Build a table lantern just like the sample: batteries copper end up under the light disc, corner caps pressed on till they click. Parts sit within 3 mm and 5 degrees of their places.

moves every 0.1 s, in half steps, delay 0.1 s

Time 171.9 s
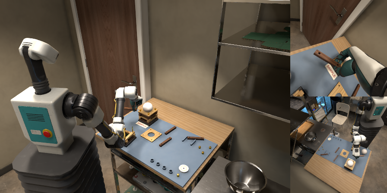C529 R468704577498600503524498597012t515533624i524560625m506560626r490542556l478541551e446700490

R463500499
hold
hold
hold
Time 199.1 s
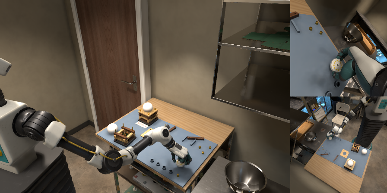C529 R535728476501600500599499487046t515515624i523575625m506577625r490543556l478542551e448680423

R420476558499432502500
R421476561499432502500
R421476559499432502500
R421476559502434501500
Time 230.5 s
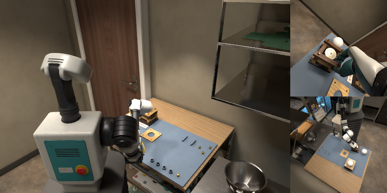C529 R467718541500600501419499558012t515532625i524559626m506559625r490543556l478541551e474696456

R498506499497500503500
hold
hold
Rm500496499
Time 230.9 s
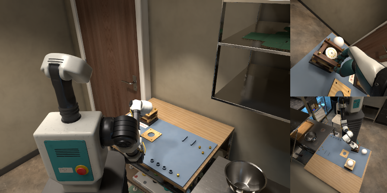C529 R467720541498600499419499558012t515532625i524558626m506559625r490543556l478541551e475696456

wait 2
Rt501506498i499497499m500498499
R496494498t499500500i500499500m500500499
Rt500498500i500502500m500502500
R498488499t500496500i500505500m500504500
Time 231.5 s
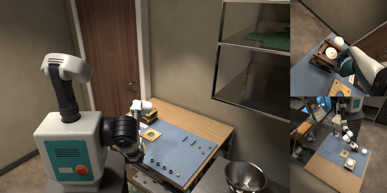C529 R466720541498600499419499558014t514531625i524559626m507560625r490543556l478541551e475696456

R498468499t501496500i500508500m500506500r500499502l500499501
R498444499i500505500r500499504l501497503
R498432499t500500499l501498505
R499436497t500501500r500499507
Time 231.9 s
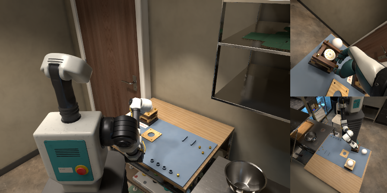C529 R466715541498600499419499558023t515527625i524565626m507565625r490542558l478540552e475695458

R499456497r500499505
Rt500501500r500499505l500501503
Rr500500502
Rl500500502
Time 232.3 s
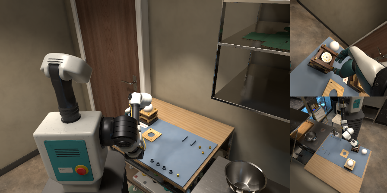C529 R466706541498600499419499558023t515528625i524565626m507566625r490540565l479539556e475693460

hold
Rt500499500i500502500m500499499l500500501
Rt500490502i499512502m499492494
Rt499476502i497526502m498479476
Rt500466500i494533499m499478460
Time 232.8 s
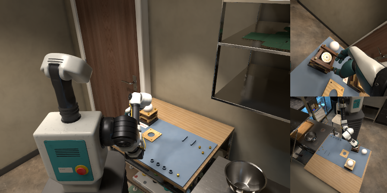C529 R467706541498600499419499558025t515526625i524569626m506563624r490540566l478540559e475693460

Rt500469497i495528496m500488464
Ri495515496m501498477l501499501
Ri496506498m501499490
Rm501500494
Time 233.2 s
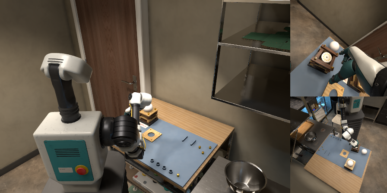C529 R467706541498600499419499558068t515491624i518604624m506543581r490540566l478539559e475693460

Rm500501496
R510502498t500515501i499489501
R531512499500502500500t500516500i500488501
R564526500500506500500t500514498i500488500
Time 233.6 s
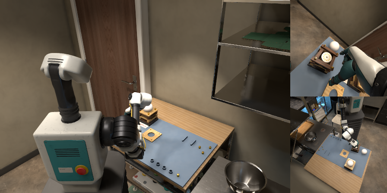C529 R467707541498600499419499558067t515491624i515603625m506544575r490540566l479539560e476693460

R594540500501510498500t500509493i500488490
R618550500501510498500t501511486i501486484
R627554499501512498500t501510485i501489484
R620558501501510498500t500507493i500497497
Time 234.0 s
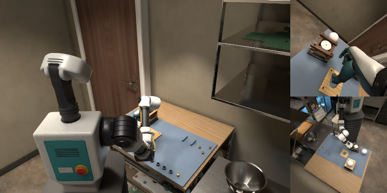C529 R484714541499600499422500562038t515510617i515582616m506544575r490540566l479539560e491694456

R598564500501510498500t500504497i500498499m500500498r500500499l500501499
R568566499t499499500i500501499m500500499r500500501
R534562497t500501500i501497497r500500499l500500499
R510546498t500503500i501496498m500500497r500500497l500500497
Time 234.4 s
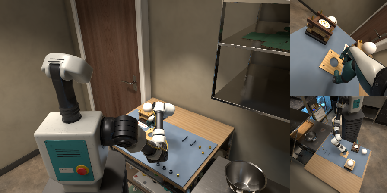C529 R505728541499600499426500567030t515516609i516578609m506544573r490540566l479540559e505691452

R499524497t501502498i500498499m500500501r500500501l500500501
Ri500499499m500500501r500500501
Rt500503497i500498498m501500500r500501500l501500500
Rt500500499i500501500m500500501r500500501l501500501
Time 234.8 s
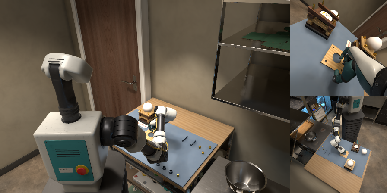C529 R506733541500600499426500567026t516518607i516575608m506544573r490540566l478539559e504692452

R496498498
R496510498503502499500
R498526499
R499538497
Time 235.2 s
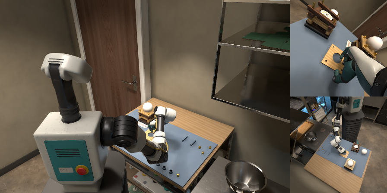C529 R505736541500600500426500568026t516519606i516576608m506544574r490540566l479539560e503692451

R498538499
R498526499
R498510499
hold
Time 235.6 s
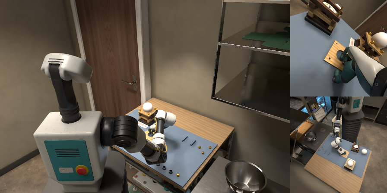C529 R506742542500600501426500568026t516519606i516576608m506544574r490540566l479539560e502693451

hold
hold
Rt501505500i501495500
hold
Ri501495500
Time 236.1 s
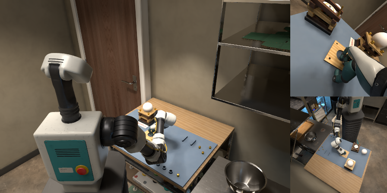C529 R506742541500600501426500568023t516521606i517573608m506544574r490540566l479539560e502693451

Ri500495500
Ri500495500
Rt500502500i500495500
Rt500503500i501495500
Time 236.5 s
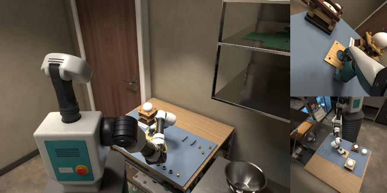C529 R506742541500600501426500568017t517524606i517567608m506544574r490540566l479539560e502693451

Rt500504500i500499500
Rt500500499i500498499
R498498499t500503498i500495497m500500498r500500498l500500498
Rt501506497i502492496m500500497r500500497
R498498499t501508498i502492497m500500497l501500497
Rt501508497i502490496m500500497r500500497l501500497
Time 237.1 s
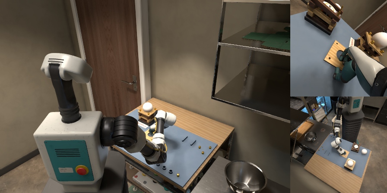C529 R506742542500600501426500568014t518526606i518566608m506544572r490540564l479539558e502693451

Rt500508497m500500497r500500497
R497500497m500500497r500500497l500500498
Rm500500497r500500497l500500498
hold
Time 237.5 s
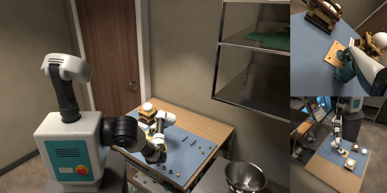C529 R506742542500600501426500568014t518526606i518566608m506544568r490540561l479539555e502693451

Rm501500497r500501497l500501498
hold
Rm500500497r500501498l500501498
R496500498
Rm500501498r500501498l500501498
R498484499
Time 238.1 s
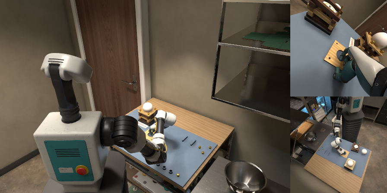C529 R506742542500600501426500568014t518526606i518566608m506544564r490541557l478541552e502693451

R496464498
R498428499r499502499
R496396498
R481376494
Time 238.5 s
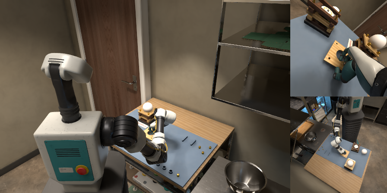C529 R505734542500600501426500568014t518526607i518566608m507545563r490543556l478542551e504692451

R450380489500496500500
R417404481497492501500
R388434477497490501500
R369456475497488501500
